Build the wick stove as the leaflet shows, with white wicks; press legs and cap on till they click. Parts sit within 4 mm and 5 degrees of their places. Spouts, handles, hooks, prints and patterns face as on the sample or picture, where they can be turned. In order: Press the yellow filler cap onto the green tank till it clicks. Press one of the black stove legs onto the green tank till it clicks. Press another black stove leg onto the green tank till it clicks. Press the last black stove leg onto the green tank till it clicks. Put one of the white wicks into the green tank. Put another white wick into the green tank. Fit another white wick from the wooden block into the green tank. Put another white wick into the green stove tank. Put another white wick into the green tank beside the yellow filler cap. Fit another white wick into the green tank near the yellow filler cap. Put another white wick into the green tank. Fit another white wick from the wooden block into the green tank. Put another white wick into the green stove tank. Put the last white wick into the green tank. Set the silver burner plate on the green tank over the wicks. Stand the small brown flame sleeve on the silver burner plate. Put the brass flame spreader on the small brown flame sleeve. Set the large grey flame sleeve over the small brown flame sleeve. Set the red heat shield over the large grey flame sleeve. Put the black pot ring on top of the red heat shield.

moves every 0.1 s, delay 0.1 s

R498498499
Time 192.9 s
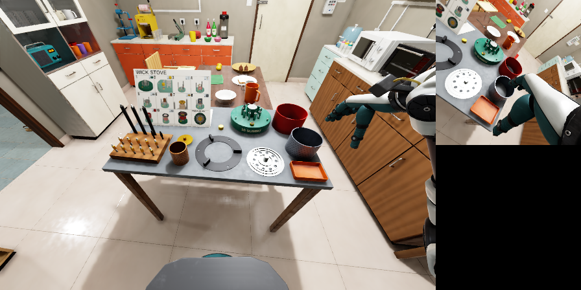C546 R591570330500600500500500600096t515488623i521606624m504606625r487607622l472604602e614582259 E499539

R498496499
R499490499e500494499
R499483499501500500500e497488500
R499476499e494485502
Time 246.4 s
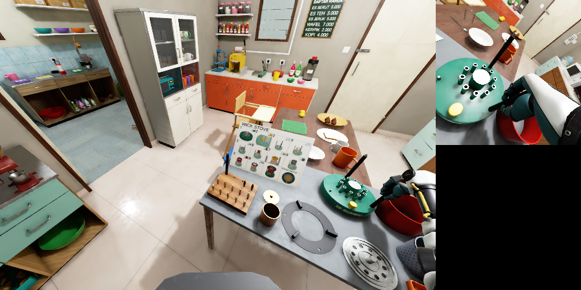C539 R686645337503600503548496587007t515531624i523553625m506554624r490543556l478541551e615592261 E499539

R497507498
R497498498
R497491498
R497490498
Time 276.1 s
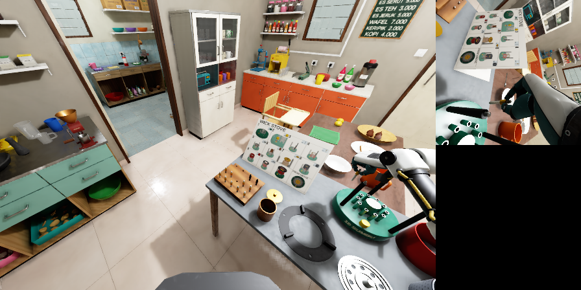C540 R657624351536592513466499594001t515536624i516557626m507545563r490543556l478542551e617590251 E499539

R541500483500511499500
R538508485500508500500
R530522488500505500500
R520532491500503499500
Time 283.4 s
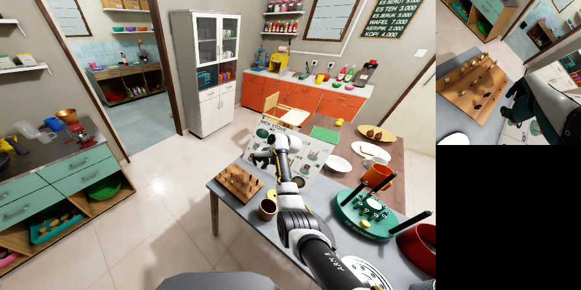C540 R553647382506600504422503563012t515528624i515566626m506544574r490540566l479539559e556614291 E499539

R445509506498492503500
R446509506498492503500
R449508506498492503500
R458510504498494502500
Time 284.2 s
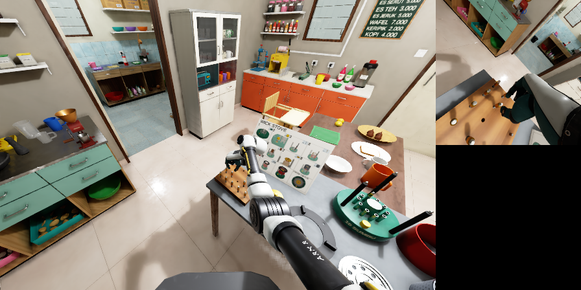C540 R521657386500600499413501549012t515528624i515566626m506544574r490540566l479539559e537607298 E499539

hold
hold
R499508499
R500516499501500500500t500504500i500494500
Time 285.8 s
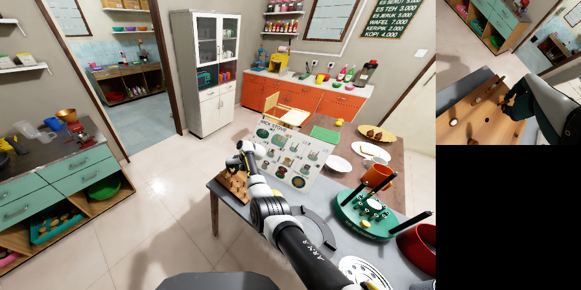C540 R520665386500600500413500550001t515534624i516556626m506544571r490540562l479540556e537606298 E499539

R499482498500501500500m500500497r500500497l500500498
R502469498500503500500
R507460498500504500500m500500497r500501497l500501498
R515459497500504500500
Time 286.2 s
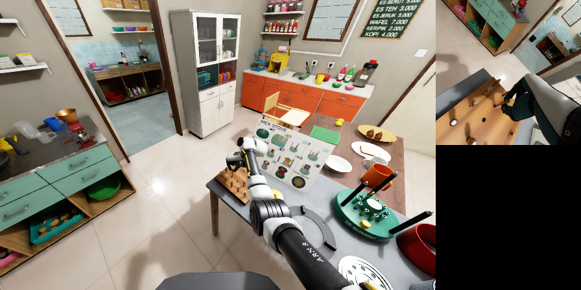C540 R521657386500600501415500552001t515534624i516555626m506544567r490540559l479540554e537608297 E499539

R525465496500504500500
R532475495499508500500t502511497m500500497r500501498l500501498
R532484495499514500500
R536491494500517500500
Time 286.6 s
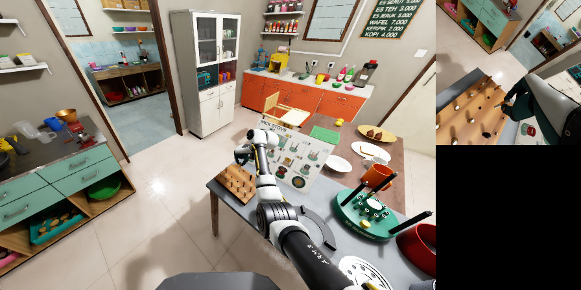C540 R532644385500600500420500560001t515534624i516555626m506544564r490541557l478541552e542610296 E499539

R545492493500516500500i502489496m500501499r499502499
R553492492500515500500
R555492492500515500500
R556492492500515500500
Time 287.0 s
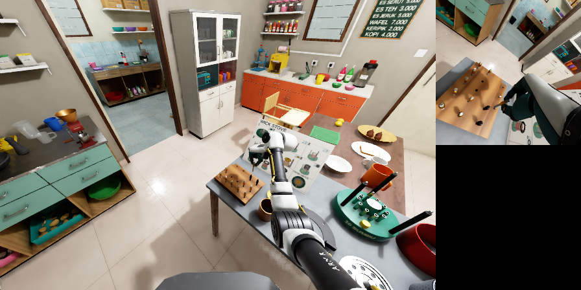C540 R551642382500600501436500577002t515534624i516555626m506545563r490543556l478542551e552615291 E499539

R555492491500515500500
R555491491500515499500
R554492489500515499500
R554491489500515500500
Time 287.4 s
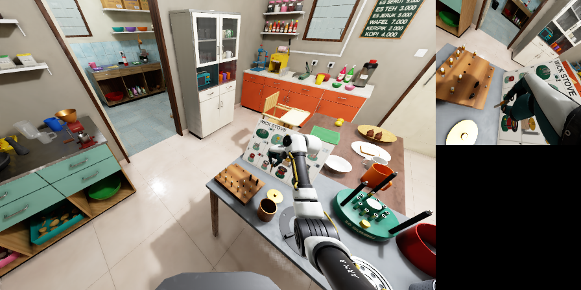C540 R574639379500600500454500589002t515534624i516555626m506545563r490543556l478542551e567616286 E499539

R553491487500514500500
R554491486500515499500
R554491485500515499500
R553492484500515500500
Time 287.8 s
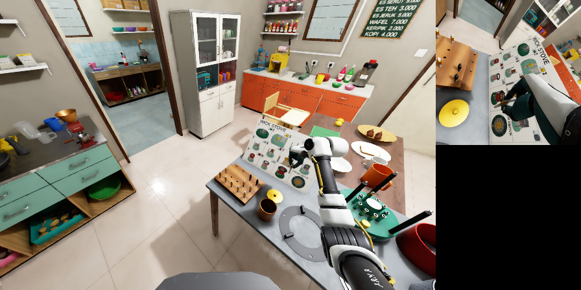C540 R597636373501600500474500596002t515534624i516555626m506545563r490543556l478542551e582613279 E499539

R553491482500515500500
R552492481500515500500
R552491480500515499500
R552491479500515499500
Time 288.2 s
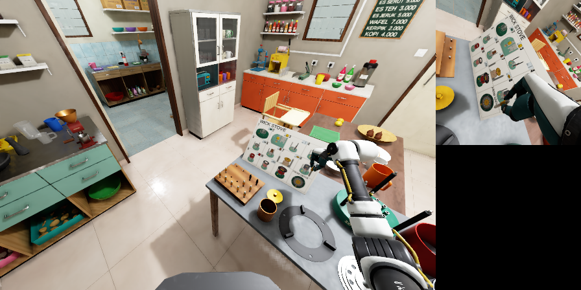C540 R619633366500600500495500600002t515534624i516555626m506545563r490543556l478542551e596609271 E499539

R551491478501515500500
R551491477501515500500
R551492477500515500500
R551492477500515499500
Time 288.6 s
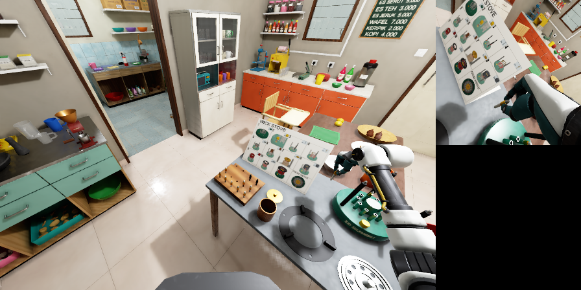C540 R640631357500600500516500599002t515534624i516555626m506545563r490543556l478542551e607601261 E499539

R550491477500514499500
R545492479500515500500
R534494484500516500500
R528503486500515499500t503512496
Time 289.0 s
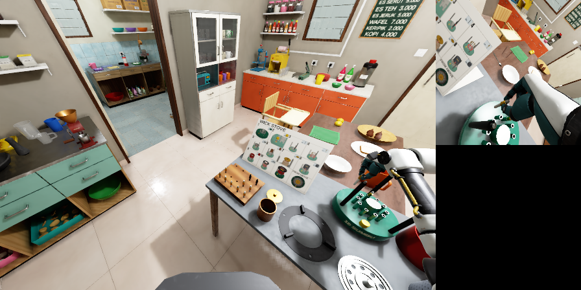C540 R660628349500600500537500593002t515534624i516555626m506545563r490543556l478542551e614593256 E499539

R527515487500510499500
R523524489500505499500
R513526493500503500500
R503519497
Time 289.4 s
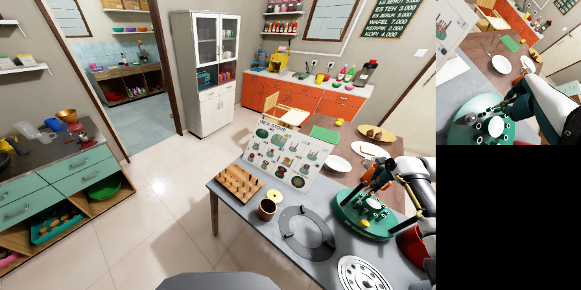C540 R671635344501600500548500587001t516534624i516555626m506545563r490543556l478542551e614593256 E499539

R499508499
R498500499
hold
hold
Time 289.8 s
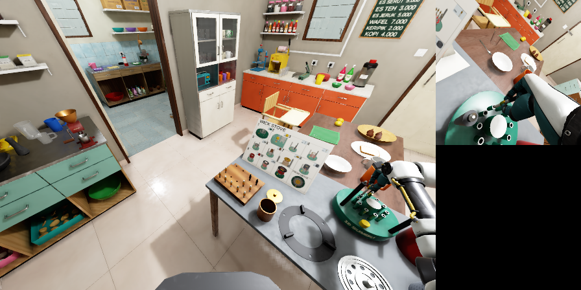C540 R671639344501600500549500587001t516534624i516555626m506545563r490543556l478542551e613595257 E499539

R500502498502500498500
R500505498505500496500t501511497
R499507497
R498505498
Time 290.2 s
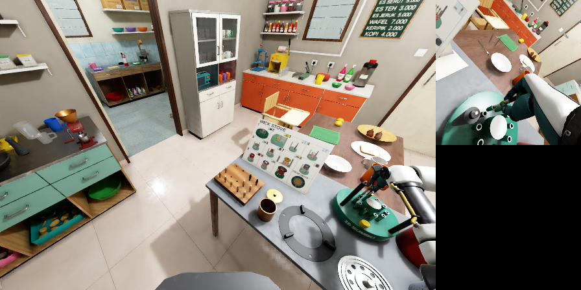C540 R672641344504600504549495587002t516534624i516555626m506545563r490543556l478542551e613596254 E499539

R499502499
hold
hold
R498499499
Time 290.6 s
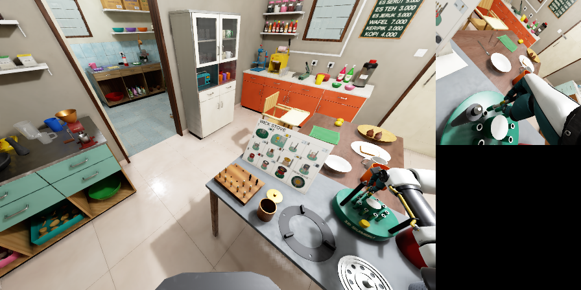C540 R672642344504600504549494587002t516534624i516555626m506545563r490543556l478542551e613596253 E499539

hold
R498503499
R498510499
R498517499
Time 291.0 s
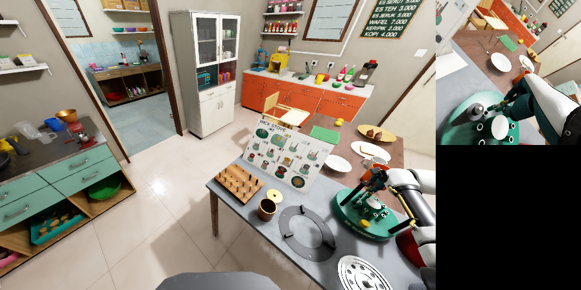C540 R672643344504600505549494587002t516534624i516555626m506545563r490543556l478542551e613597253 E499539

R498522500
R499523500
R499522499
R499516499
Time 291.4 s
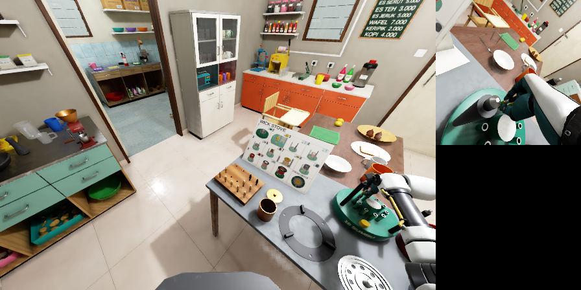C540 R672651344504600505549494587002t516534624i516555626m506545563r490543556l478542551e610600256 E499539

hold
R498504498t501506498i501495498
R498500499t500500501i500501500
R498498499t500497500i500502500
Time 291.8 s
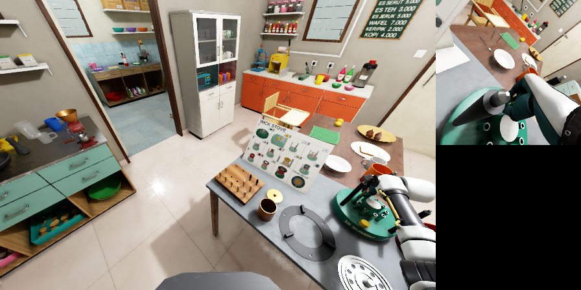C540 R673653344504600505549494587002t516534624i516556626m506545563r490543556l478542551e610601258 E499539

Rt500495500i499504500
Rt500494500i499508500m500500502r500499502l500499501
Rt500496500i499508500m500501504r501496504l501497503
R498496499t499500500i499505500m500499504r500499505l501498505
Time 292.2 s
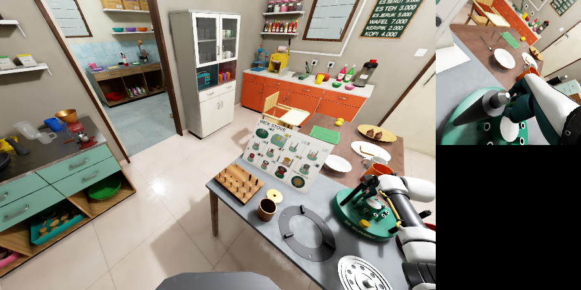C540 R672653344504600504549494587010t515528624i516562626m506545564r490543557l478541551e609601256 E499539

Rm500498507r500499503
Rr500501505l500500502
R499492499t500501500m500501504l500501503
R499481499500499500500i500499500m500500502
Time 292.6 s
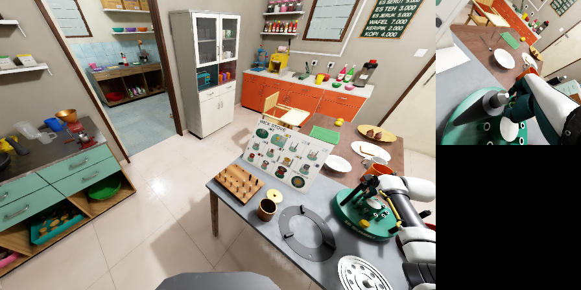C540 R672653344504600504549494587010t515529624i515565626m506543571r490541562l478539556e609601256 E499539

R497467500500498500500m500500502r500500502l500500503
R495457500500497500500m500500502
R489453503500497500500t500499500i500501499m500500502r500499501
R482454506500497500500r500499501l501500501
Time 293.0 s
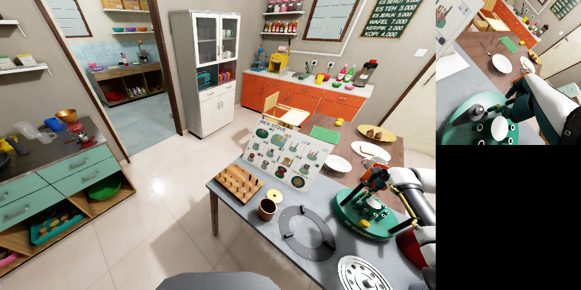C540 R671639344504600505546494588010t515529624i515564626m507544573r490541565l478539559e613596253 E499539

R473461510500496500500i500501500
R466471514499494500500
R459483518499491500500
R456493520499485500500
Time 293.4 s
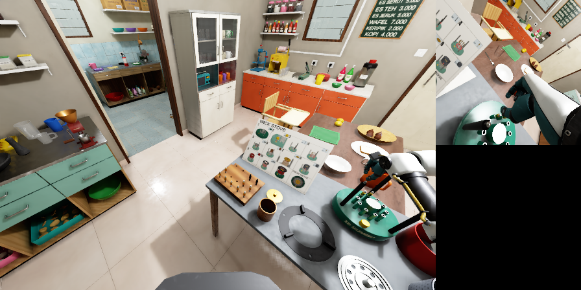C540 R660626350504600504540495591011t515529624i515565625m507544574r490540566l479539560e616592252 E499539

R452501521499483500500
R450506522500485501500
R448508523500487501500
R447509523499488500500
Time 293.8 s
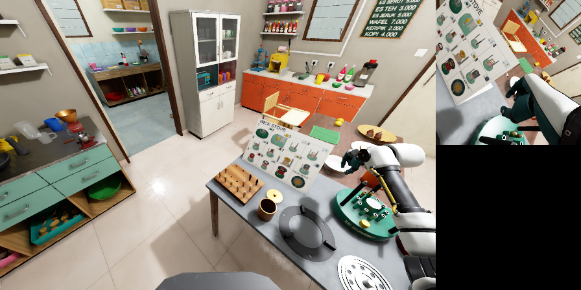C540 R641627359503600504520495598011t515529624i515565626m507544574r490540566l479539560e610598258 E499539

R447509522499489500500
R446510522500489500500
R447510521500489500500
R446510520499489500500
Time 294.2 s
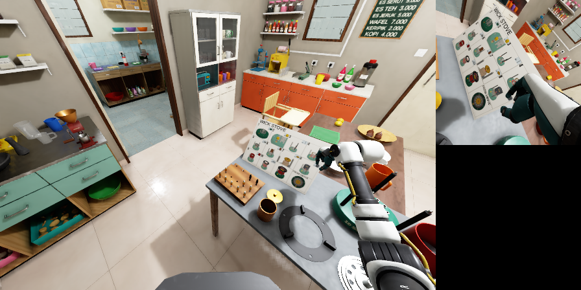C540 R619632368502600504504496600011t515529624i515565626m507544574r490540566l479539560e598608268 E499539

R446509518499489500500
R445509517500489500500
R445510516500489500500
R444510515499489500500
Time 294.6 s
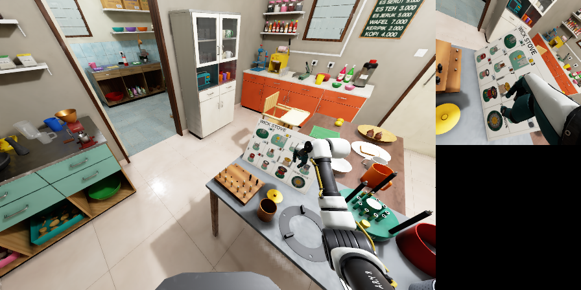C540 R597636376502600503488497599011t515529624i515565626m507544574r490540566l479539560e583614278 E499539

R444510515499489500500
R444509514500489500500
R444510512500489500500
R444509511500489500500
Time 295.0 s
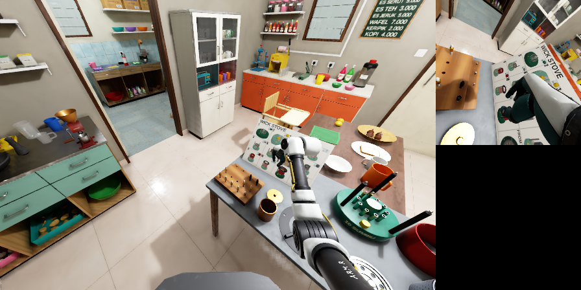C540 R575641383501600502472498596011t515529624i515565626m507544574r490540566l479539560e566617285 E499539

R443509510499489500500
R443509510500489500500
R443510509500489500500
R444509508500489500500
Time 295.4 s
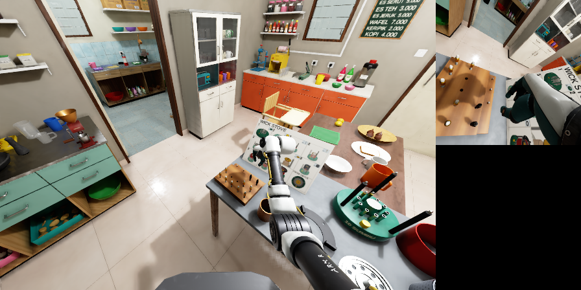C540 R552646388501600502457499591011t515529624i515565626m507544574r490540566l479539560e551616290 E499539

R442509508499489501500
R442509509499489500500
R445509508500489500500
R449508508500488500500
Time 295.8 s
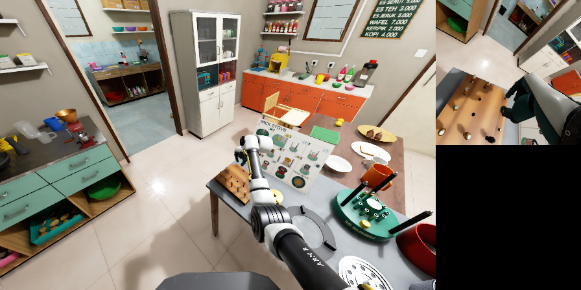C540 R528650392501600500444500583011t515529624i515565626m507544574r490540566l479539560e537611294 E499539

R459510506500491500500
R472513504500495500500
R485513500
R494506499
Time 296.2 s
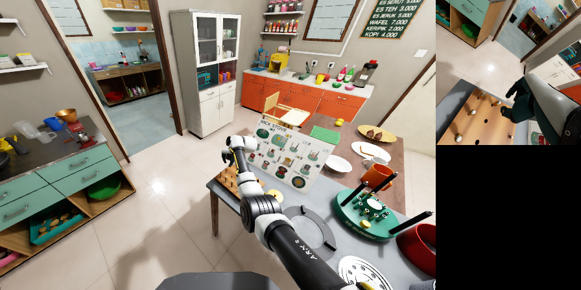C540 R514656394501600500435501576011t515529624i515565626m507544574r490540566l479539560e530605298 E499539

hold
hold
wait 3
R500499500
hold
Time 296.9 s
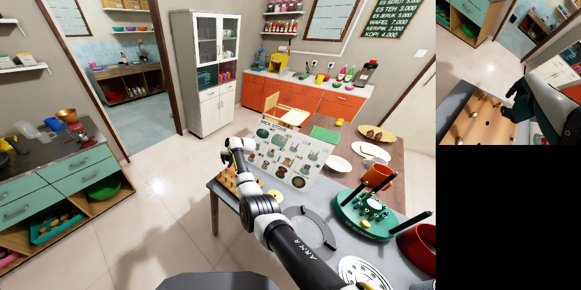C540 R513657394500600500435500576011t515529624i515565626m507544574r490540566l479539560e529604298 E499539

hold
hold
R499507498
R499516498t500505500i500495500
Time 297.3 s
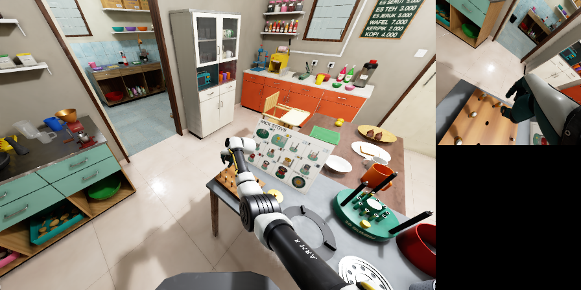C540 R513657394500600500435500576011t515529624i515565626m507544574r490540566l479539560e529604299 E499539

R499520498
R499515499501500501500i500494500
R499507499t500504500i501494500
Rt500504500i501494500
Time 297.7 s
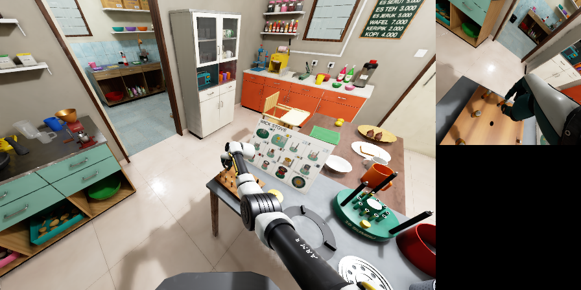C540 R513665394499600500435499576004t515533624i515560626m507544574r490540566l479539560e530604299 E499539

R499498499t500504500i501494500
Rt501503499i501496498
Rt501507497i501492496m500500497r500500498l500500498
Rt502511496i502489495r500500497
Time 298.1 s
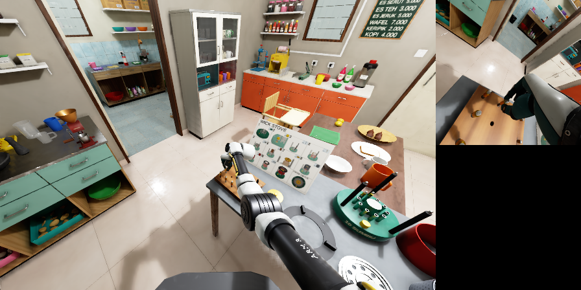C540 R513665394499600500435499576002t515534625i516557626m507544574r490540566l479539560e530604299 E499539

Rt501511496m500500497l501500497
Rm500500497r500500497
Rm500500497r500500497l501500498
R499492499m500500497l500500498
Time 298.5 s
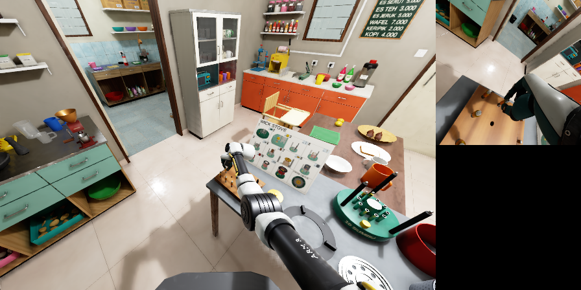C540 R513665394499600500435499576000t515535624i517557625m507544570r490540562l479539557e530604299 E499539

R499482499m500500497r500500497l500500498
R503471497
R509463495m500500497r500500497l500500498
R518464492500502499500
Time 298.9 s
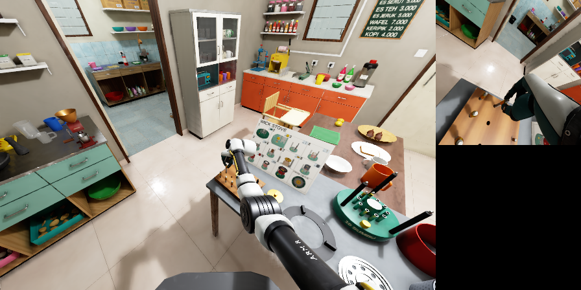C540 R514657394499600501435499576000t515535624i517557625m507544567r491540559l479539554e530605298 E499539

R526472490500504500500m500500497r499501498l500501498
R535482486499506500500
R544485484499507500500
R549486482500507500500t502510497m500501499r500501499l500501499
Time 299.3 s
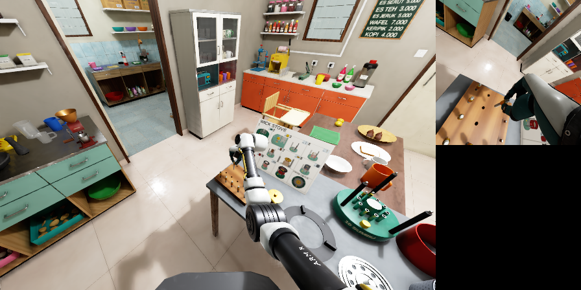C540 R526647390500600501440499580000t515535624i517557625m507544564r490541557l479540552e534610295 E499539

R550486481500507500500
R550486481499507500500
R550486481499507500500r500502499l500501499
R549486482500507500500
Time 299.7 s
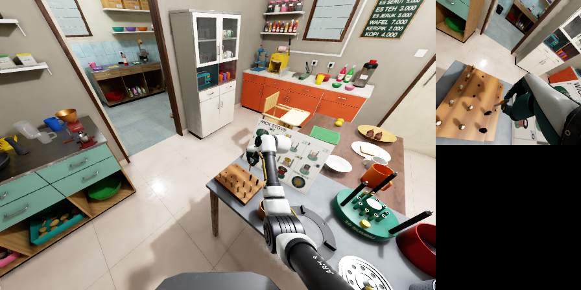C540 R547642382500600501449499586001t516535624i517557625m507545563r490541556l478541551e546617289 E499539

R549486482500507500500
R550486482500507500500
R551486481500507499500
R550486481500507499500
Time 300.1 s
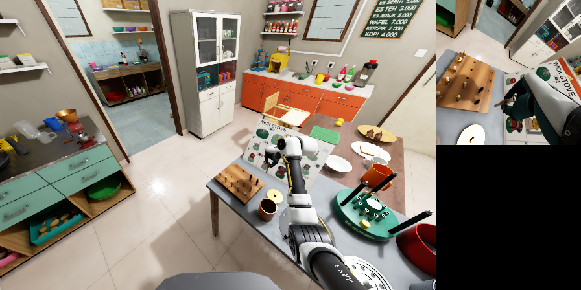C540 R568637375500600501458499591001t516535624i517557625m507545563r490543556l478542551e563619283 E499539

R550485481500507500500
R549485482500507500500
R550486481499507500500
R550486481500507500500
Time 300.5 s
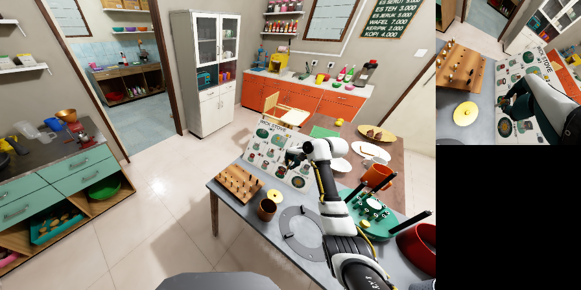C540 R589632367500600501467499594001t516535624i517557625m507545563r490543556l478542551e582617275 E499539

R551486481500507500500
R550485482500507500500
R550485482500507500500
R549486481500507500500
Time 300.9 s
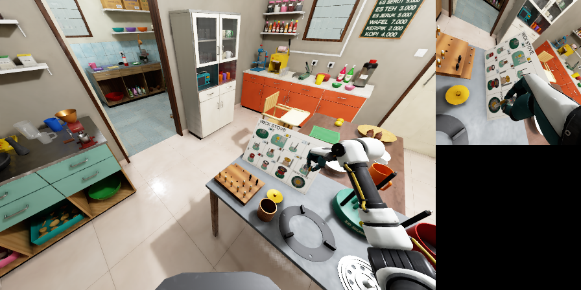C540 R610626360500600500477500597001t516535624i517557625m507545563r490543556l478542551e601607265 E499539

R550486481500507500500
R550485482500507500500
R550486482500507500500
R547487483500509500500
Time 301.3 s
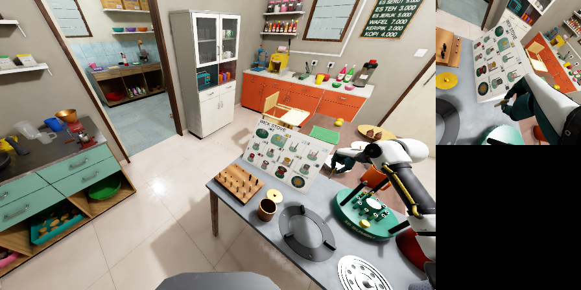C540 R631621353500600500487500599001t516535624i517557625m507545563r490543556l478542551e614594255 E499539

R543488484500513499500
R540492485500512499500
R540498485500508500500
R538508485500505500500
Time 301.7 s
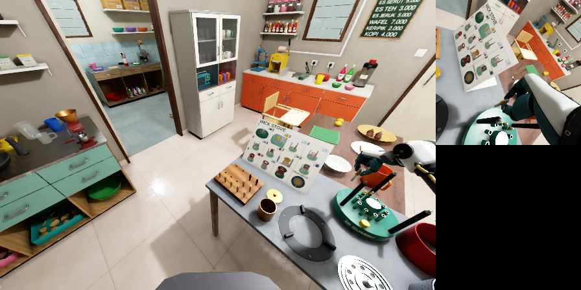C540 R649618346500600500502500600001t516535624i517557625m507545563r490543556l478542551e621582248 E499539

R534519487500503500500
R527529489500502499500
R517537493500502499500
R509538495500502499500
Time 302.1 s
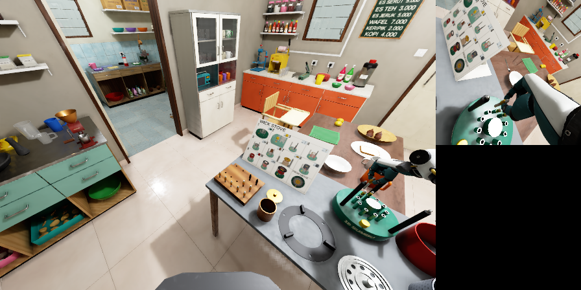C540 R663627341500600500506500600001t516535624i517557625m507545563r490543556l478542551e620583249 E499539

R502532498
R499519499
R498507499
hold
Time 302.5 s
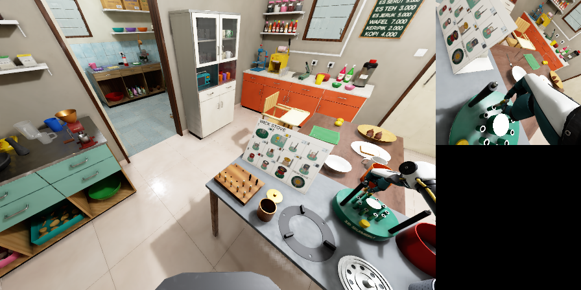C540 R664639341500600500507500600001t516535624i517557625m507545563r490543556l478542551e617589251 E499539

hold
hold
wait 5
R499501498501501501500
R500505497503501501500
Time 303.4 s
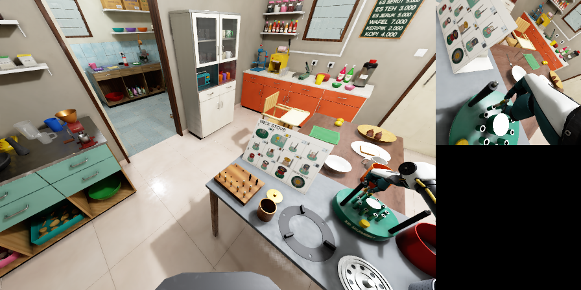C540 R664639341500600501508499600001t516535624i517557625m507545563r490543556l478542551e617589251 E499539

R500507497
R499506498
hold
hold
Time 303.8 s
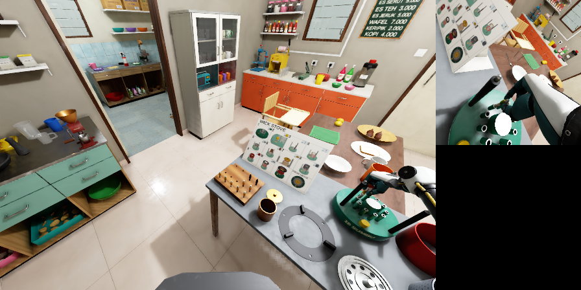C540 R665643340499600503508497600001t516535624i517557625m507545563r490543556l478542551e617590250 E499539

hold
R498506499
R498513499
R498520499
